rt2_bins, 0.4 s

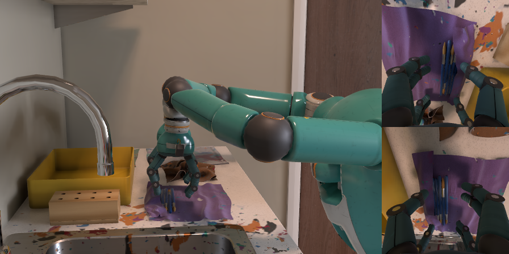R 557 -60 47, 6 1 -100, -100 -1 -6, 64, tips 0 -42 146, 12 39 147, -12 39 147. L 562 52 47, 7 0 -100, 100 -1 7, 59, tips 0 38 146, 12 -37 147, -12 -37 147. Base. Camera 637 1159 412, -11 -98 -18, -99 11 -1

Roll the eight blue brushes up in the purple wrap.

0 141 128 119 127 124 128 145 128 131 127 128 124 127 128 126 128 139 128 119 128 123 128 144 128 126 128 128 128 128 128 128 128 128 128 128
